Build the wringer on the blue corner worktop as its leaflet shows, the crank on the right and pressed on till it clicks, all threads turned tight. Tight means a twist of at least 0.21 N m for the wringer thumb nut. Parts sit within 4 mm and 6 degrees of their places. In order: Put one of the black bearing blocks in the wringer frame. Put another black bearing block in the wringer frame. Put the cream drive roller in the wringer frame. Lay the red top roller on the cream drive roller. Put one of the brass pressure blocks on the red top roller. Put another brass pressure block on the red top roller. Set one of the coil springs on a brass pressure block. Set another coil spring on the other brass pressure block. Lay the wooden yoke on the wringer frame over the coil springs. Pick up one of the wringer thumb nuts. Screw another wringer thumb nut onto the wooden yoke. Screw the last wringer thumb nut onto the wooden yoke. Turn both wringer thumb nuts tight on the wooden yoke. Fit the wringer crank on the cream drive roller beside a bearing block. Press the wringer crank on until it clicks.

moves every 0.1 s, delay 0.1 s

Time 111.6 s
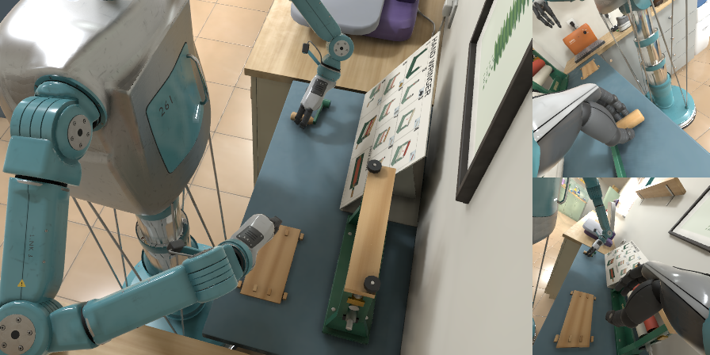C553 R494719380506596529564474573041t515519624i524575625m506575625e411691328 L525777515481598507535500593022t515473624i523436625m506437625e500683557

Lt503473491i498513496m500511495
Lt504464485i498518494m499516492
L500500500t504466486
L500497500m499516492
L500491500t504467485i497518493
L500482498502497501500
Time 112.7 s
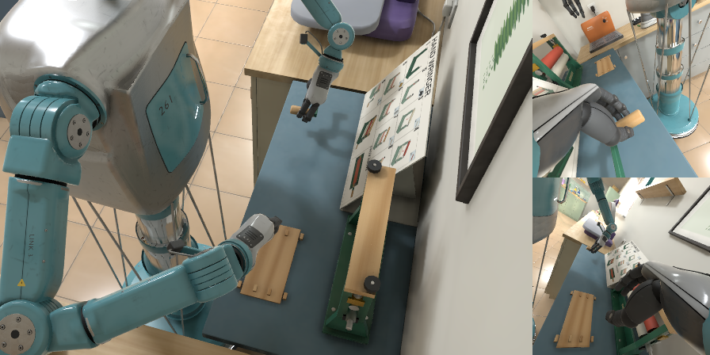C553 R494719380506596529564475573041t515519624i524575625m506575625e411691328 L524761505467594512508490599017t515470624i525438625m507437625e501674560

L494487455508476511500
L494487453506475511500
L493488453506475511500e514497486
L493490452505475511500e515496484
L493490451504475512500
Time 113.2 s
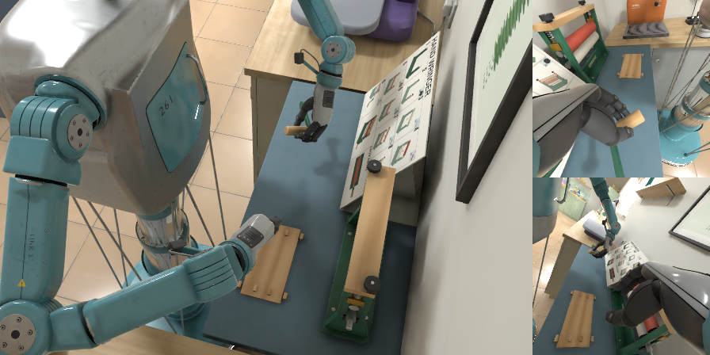C553 R494719381505596529564475573041t515519624i524575625m506575625e411691328 L519754479445583503468475591017t515470624i525438625m507437625e508673553

L492490450504476512500
L492491450504476513500
L492491450503476513500t506466485
L492492450503476513500e516498472
L492493449502476514500e516497468
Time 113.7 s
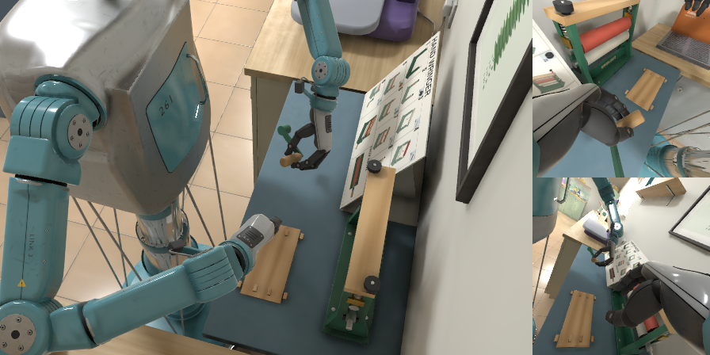C553 R494719381505596529564475573041t515519624i524575625m506575625e411691328 L514749451430569480440459568017t515470624i525438625m507437625e516673540

L492493448502476515500e514499466
R500500500 L493494448502476515500
L493495448502477515500
L494496448502477516500
L495497448502477516500
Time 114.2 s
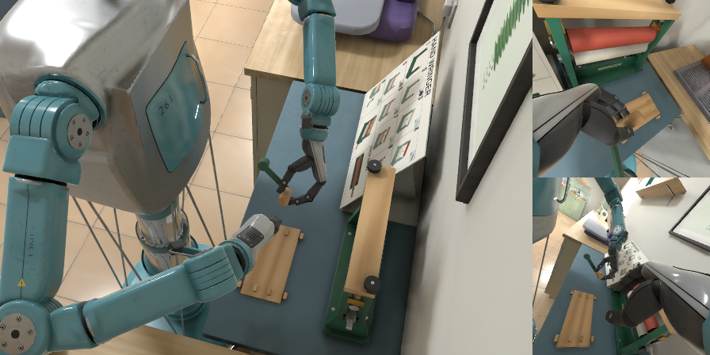C553 R494719381505596529564475573041t515519624i524575625m506575625e411691328 L510746422428550452432438538017t515470624i525438625m507437625e522675520

L495498448501478517500e502508459
L496500449501478517500
L498502450502478518500
L499503451502479518500
L500504453502480518500t507466485
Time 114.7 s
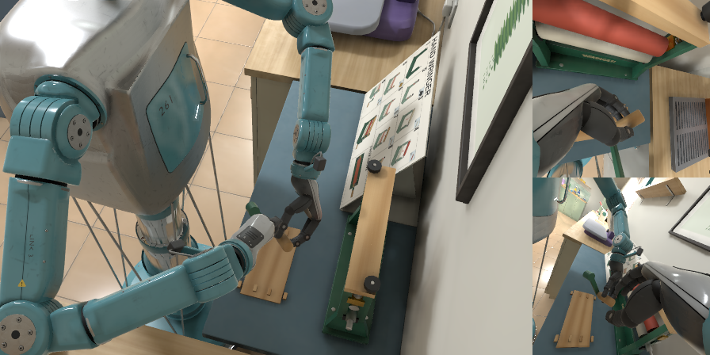C553 R494719380505596529564475573041t515519624i524575625m506575625e411691328 L508745394439529426446417511017t515470624i525438625m507437625e520682499

L501505460502482517500
L502505470501486514500e489509472
L502503481501491509500e493504482
L501501492
hold
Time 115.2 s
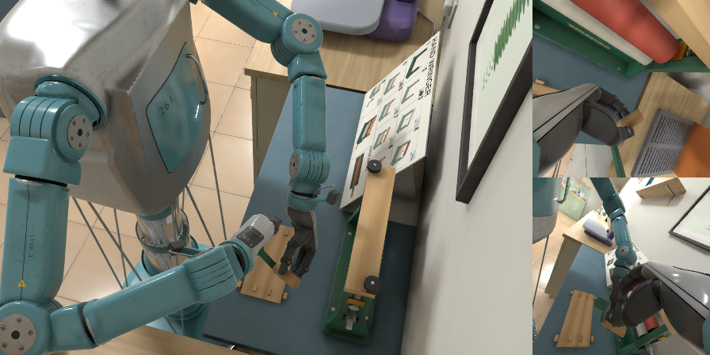C553 R494719380505596529564475573041t515519624i524575625m506575625e411691328 L509747379451520415464407499017t516470624i525438625m507437625e515686486

hold
hold
R498509503501501498500
R496518506502503496500
R497521508 L500500500
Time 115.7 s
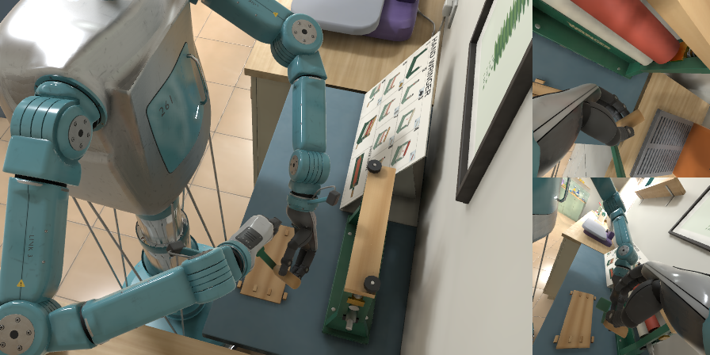C553 R493723382509595530564472571041t515519624i524575625m506575625e408692329 L509747379451520415463407499017t516470624i525438625m507437625e515686486

R499519507500501498500
R501516505
R502511503
R501506502
hold
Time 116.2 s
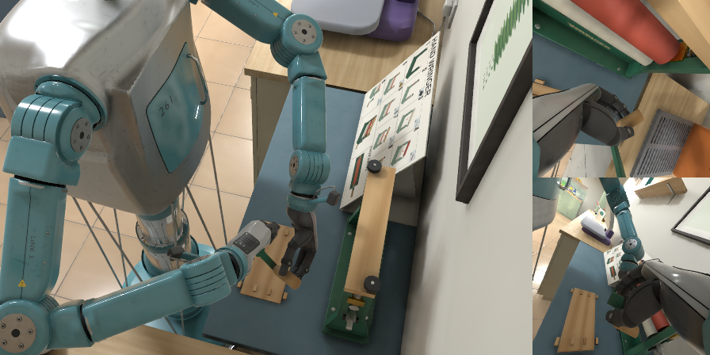C553 R494730384511595530564470571041t515519624i524575625m506575625e407696331 L509747379451520415463407499017t516470624i525438625m507437625e515686486

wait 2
Rt500505500i500495500m500495500
hold
Rt500505500i500495500m500495500
Rt500504500i500495500m500495500
Rt500504500i500495500m500495500
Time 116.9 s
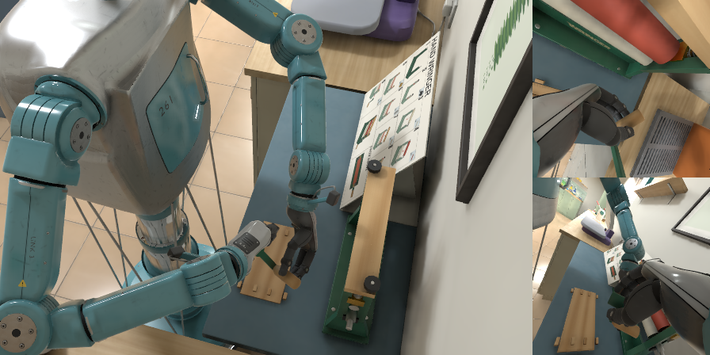C553 R494730384511595530564471571030t515524624i524569625m506570625e407696331 L509747379451520415463407499017t516470624i525438625m507437625e515686486

Rt500504500i500495500m500495500
Rt500504500i500495500m500495500
Rt500504500i500494500m500495500
Rt500499500i499500500m500497500
Rt501512497i499495498m500495498
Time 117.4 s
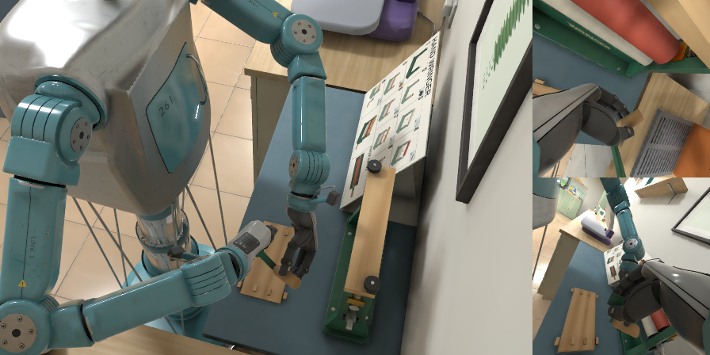C553 R494730384511595530564471571020t515528625i525563626m506563626e407696331 L509747379451520415463407499017t516470624i525438625m508437625e515686486

Rt502524492i498489496m500491495
Rt503532487i498485494m499486493
Rt504530488
Rt504530488i497484495m499486494 Lt507466485i496518493m498516493
Ri497484495
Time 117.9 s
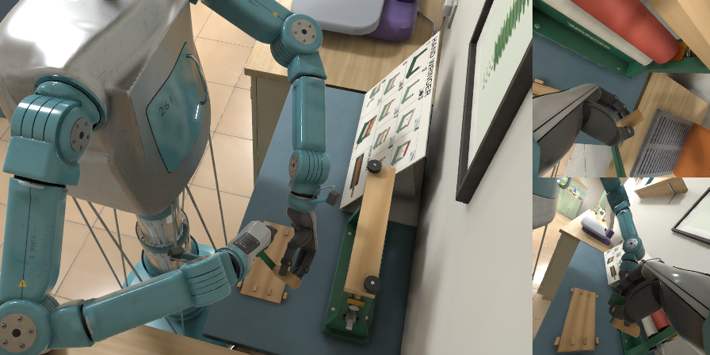C553 R494731384511595530564471571017t515531624i524563625m506562625e407696331 L509747379451520415463407499017t516470624i525438625m507437625e515686486

hold
hold
Lt504482494i498509497m499508497
Lt500499500i501500500m500501500
Lt500501500i500499500m500499500
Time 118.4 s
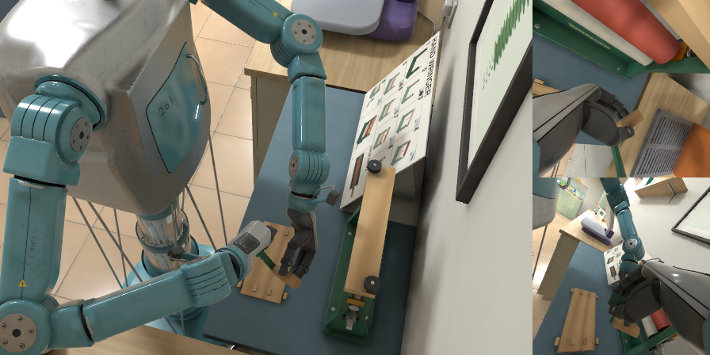C553 R494730384510595530564470571017t514530624i524562625m506562625e407696331 L509747379451520415463407500019t516471624i524437625m507437626e515686486

L501500502t500501500i500499500m500499500
L506497511t500501499i500498499m500498499
R501501498501502500500 L512495521t501502500i500498500m500498500
R507504492504507502500 L517493529t500508500i500492500m500492500
R514509485507513504500 L518493532t500510500i500489500m500489500
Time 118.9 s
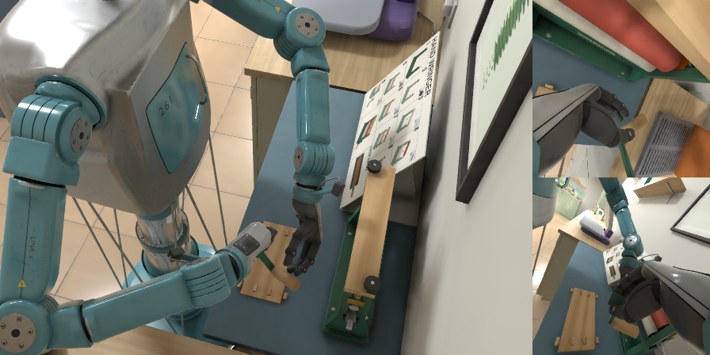C553 R495731383511594532568470567017t514531624i524562625m506562626e406696332 L514745387451520415463407499028t516475624i524433625m507432625e518685494

R521512476509518506500 L516494528
R526513470510521507500 L512495521i499495500
R529512466509522508500 L506497512
R530511464507522509500 L502499504
R533510462506523510500
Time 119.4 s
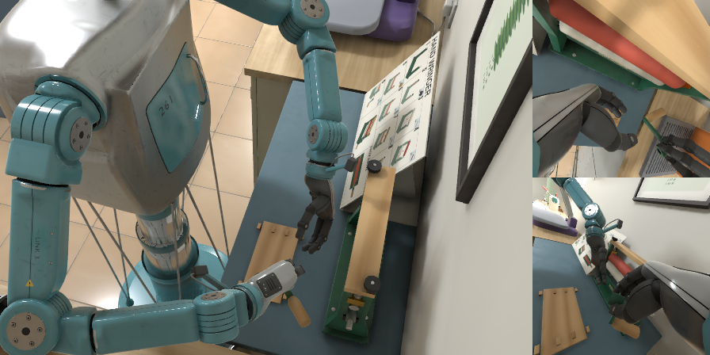C553 R508738367512589544591473532017t514531624i524562626m506562625e411700334 L519743396451520415463407499044t516483624i524424625m507423625e519684504

R536510461505523511500 Lm499500500
R538511462503523511500
R540513463501523511500t505529488i497484494m499485493 Lt499500500
R540517470499522511500
R537520478498520510500
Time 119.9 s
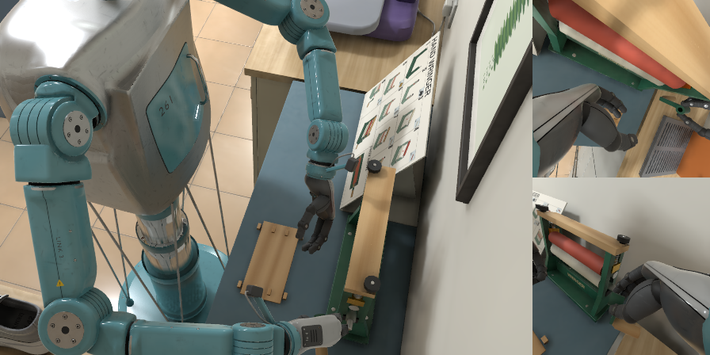C553 R529745348511589544599492490017t515531624i524563626m506562625e428702337 L519743396451520415463407499045t515483624i523424625m506423625e519684503

R528520490497516508500
R518518499496511505500
R508511502497506502500
hold
hold
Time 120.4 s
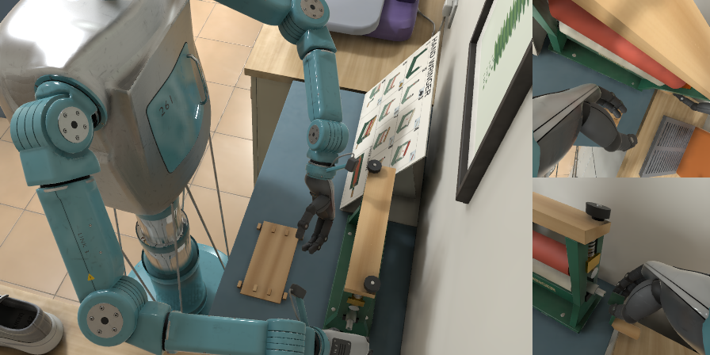C553 R537753346511591540596500473017t515531624i524563626m506562625e437704341 L519743396451520415463407499045t515483624i523424625m506423625e519684503

hold
R501499503500502498500
R502499506500503496500
R503500509
R503500511
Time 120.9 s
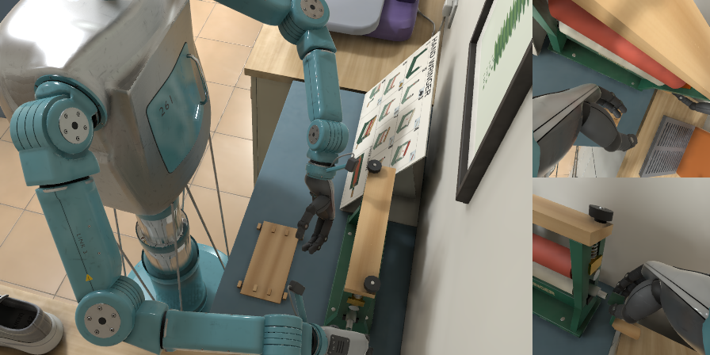C553 R538753348515591539595497470017t515531624i524563626m506562625e436705342 L519743396451520415463407499045t515483624i523424625m506423625e519684503

R504500512
R503499511
R502499507
hold
hold
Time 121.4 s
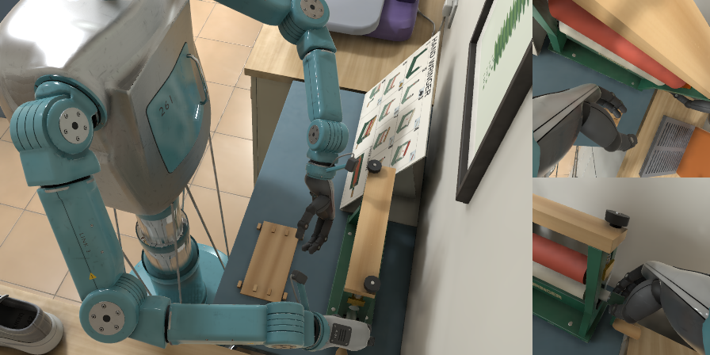C553 R539753352515591539596497471017t515531624i524563625m506562625e436706344 L519743396451520415463407499045t515483624i523424625m506423625e519684503

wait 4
R500498500
hold
hold
Rt503522492i498487496m500489495
Rt501508498i499496499m500496498
Rt500499500i500501500m500501500
R500499500t500499500i500501500
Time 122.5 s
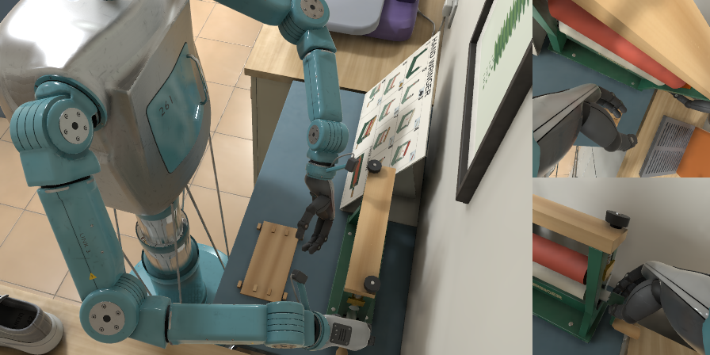C553 R539753352515591539596497471019t515529624i524563626m506563626e436706344 L519743396451520415464407499045t515483624i523424625m506423625e519684503

Rt500499500i500502500m500501500
R499500498t501499500i500502500m500502500
R497500488t501496500i500505500m500506500
R495501479501500500500t500492500i500507500m500508500
R500501478507499499500t500494500
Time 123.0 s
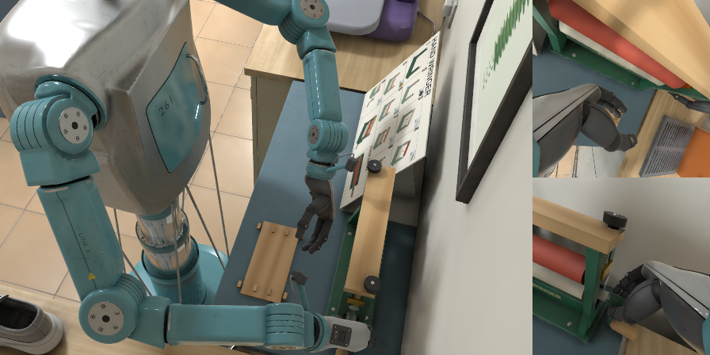C553 R539752349516591539596496471028t515525624i524568626m506568626e436705342 L519743396451520415463407499045t515483624i523424625m506423625e519684503

R507501483513499498500t500497500
R513501489516499498500
R514501495516498498500t500501500
R511500505511499498500
R507500513
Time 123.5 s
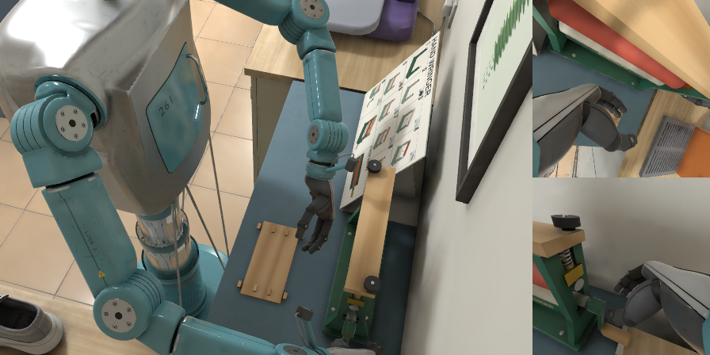C553 R543752343517578560596500473036t515521624i524572626m506573626e446703345 L519743396451520415463407499045t515483624i523424625m506423625e519684503

R505500517
R505500517500500500500m500500499
R505502519
R505504521t508500501
R504505519t512500501
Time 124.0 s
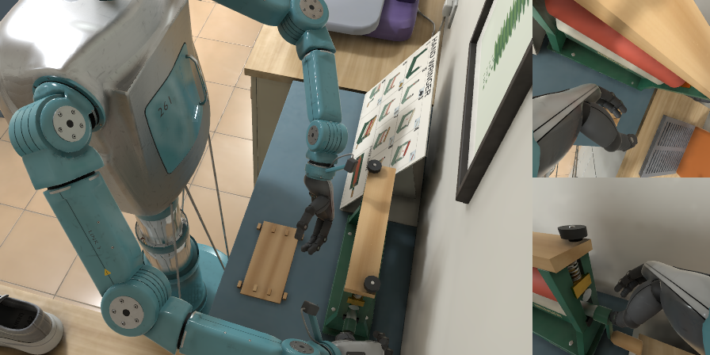C553 R545751348518577561596500473036t505521623i524572626m506573625e446704346 L519743396451520415463407499045t515483624i523424625m506423625e519684503

Rt517500502
R503506514t520500502
Rt523501502
R502506512t525501501
R499506502t527501501
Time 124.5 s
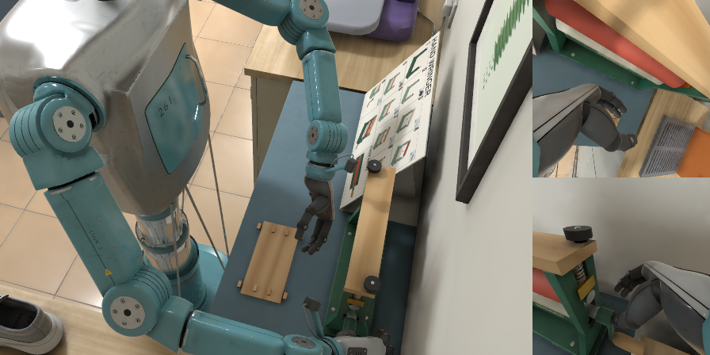C553 R546751349517578560596500473036t504521623i524572626m506573625e446704346 L519743396451520415463407499045t515483624i523424625m506423625e519684503

R496505493t528501501
R489502491t525501500
R483499494
R484499506
R489500517t508497499
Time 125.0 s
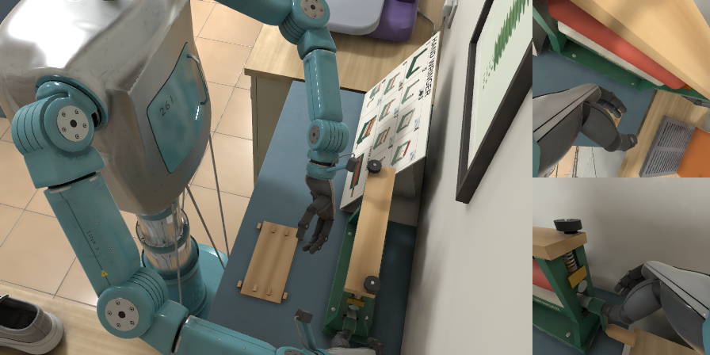C553 R540752345517577562596500473033t531524624i524572626m506573625e441705344 L519743396451520415463407499045t515483624i523424625m506423625e519684504

R497501518t487498501e489503498
R502501515t482498501e497500500 Le501496499
R502500508t484499501
hold
hold
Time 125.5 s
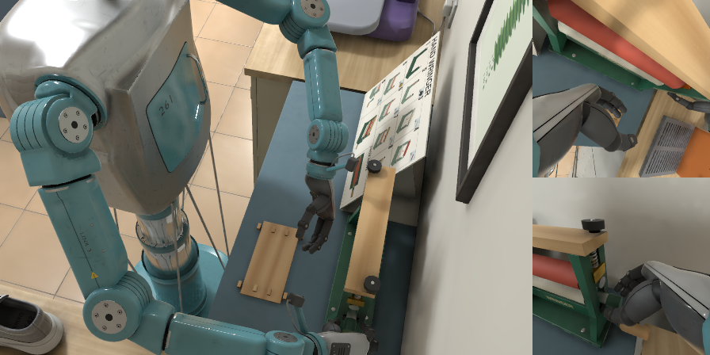C553 R539752352518577562596500473036t517521625i524572626m506573625e438706344 L519743396451520415463407499045t515483624i523424625m506423625e520683503

hold
Rt500504500i499496500m500498501
Rt500506500i499493500m500496501
Rt500506500m500495500
Rt500505500i500493500m500494500
Rt500505500i500493500m500494500
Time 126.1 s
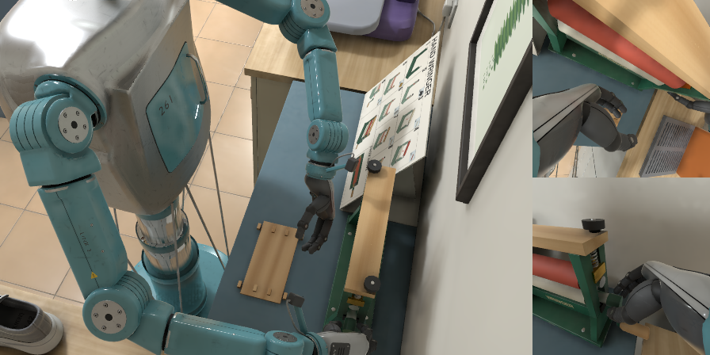C553 R539752352518577562596500473025t516527625i523566626m506568626e438706344 L519743396451520415463407499045t515483624i523424625m506423625e520683503

Rt500505500i500493500m500494500
Rt500500499i500499499m500494499
Rt500505498i500495498m500498498
Rt500513496i499492497m500495497
Rt501519495i498489497m500492497
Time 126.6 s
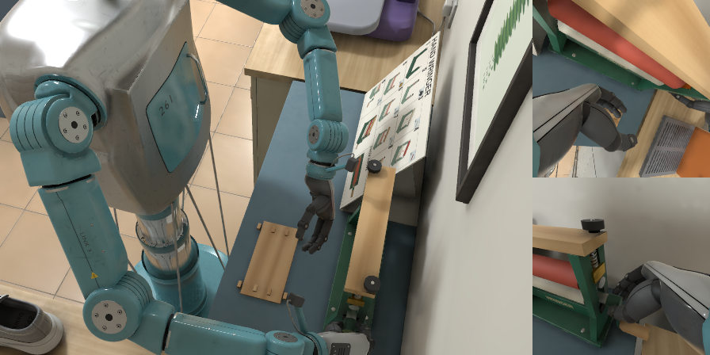C553 R539752352518577562596500473018t516530624i524562626m506563625e438706344 L519743396451520415463407499045t515483624i523424625m506423625e520683503

Rt501520494i498488496m500491497
R499500498t501519494
R499500497
R499500496
R499500495
hold
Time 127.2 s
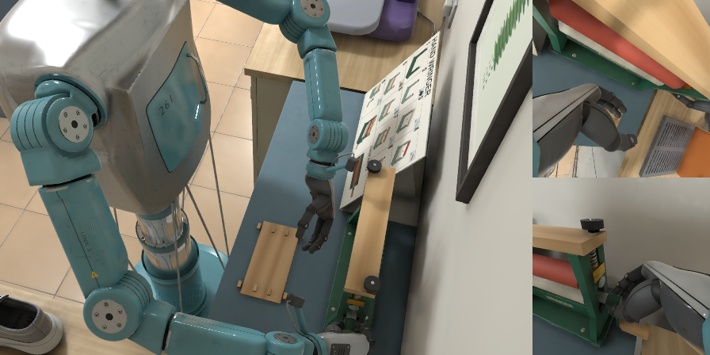C553 R539752352517577562596500473017t516530624i525562626m507563625e438706344 L519743396451520415464407499045t515483624i523424625m506423625e520683503

hold
R499500497
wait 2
R499500499t500509497i499494498m500496498
R500500501t499500500i500499500m500499500
Rt500499500i500501500m500501500
Rt500499500i500502500m500502500
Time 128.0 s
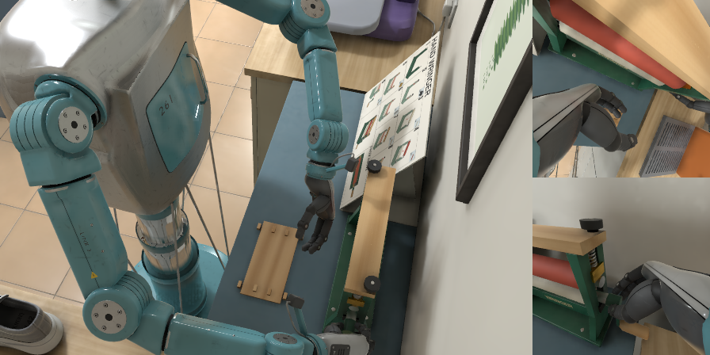C553 R539752352518577562596500472020t516528625i525563626m507564626e438706344 L519743396451520415463407499045t515483624i523424625m506423625e520683503

Rt500498500i500502500m500502500
R500500499t500498500i500503500m500503500
R497499489t500492500i499509500m500507500
R494497477t499492500i499510500m500508500
R493486473
R493474474
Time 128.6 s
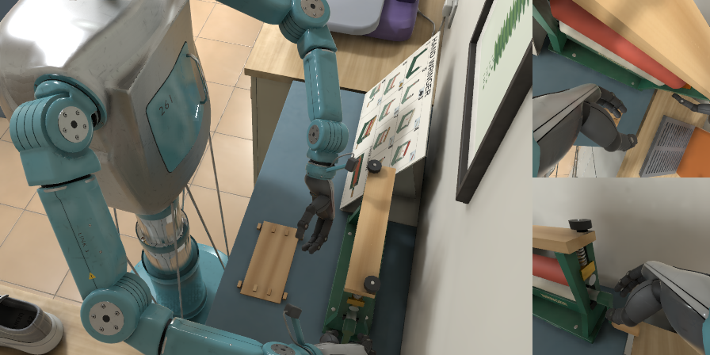C553 R537750344518577562596500473039t516520624i524574626m507573626e437704342 L519743396451520415463407499045t515483624i523424625m506423625e520683503

R494468479i500500499
R496469484
R497476489
R498484492
R499491496
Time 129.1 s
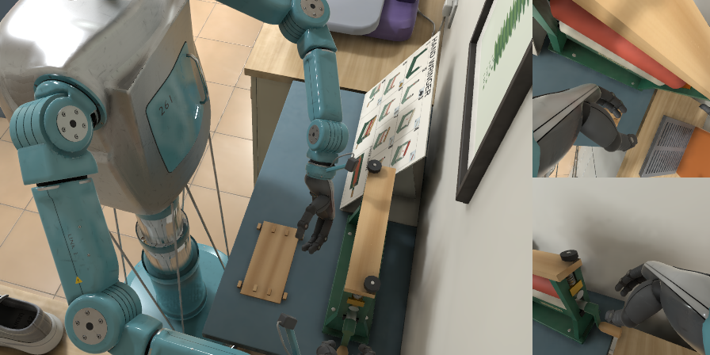C553 R535736336518577561596500472040t515519624i524574625m507574626e435698336 L519743396451520415463407499045t515483624i523424625m506423625e520683503

hold
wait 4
R500501501
hold
hold
hold
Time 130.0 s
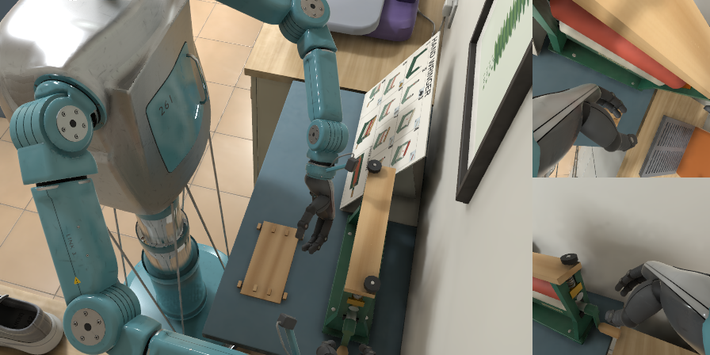C553 R535735336518577562596500473040t515519624i524574625m507574626e435698336 L519743396451520415463407499045t515483624i523424625m506423625e520683503

hold
hold
hold
hold
hold
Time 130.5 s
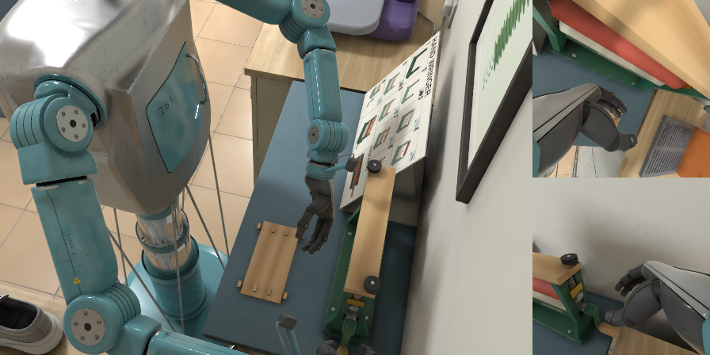C553 R535736336518577562596500473040t515519624i524574625m507574626e435698336 L519743396451520415463407499045t515483624i523424625m506423625e520683503

hold
hold
hold
hold
hold
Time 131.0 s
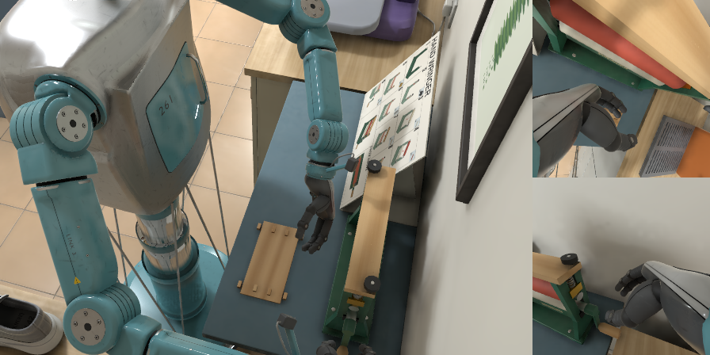C553 R535736336518577562596500473040t515519624i524574625m507574626e435698336 L519743396451520415463407499045t515483624i523424625m506423625e520683503

done
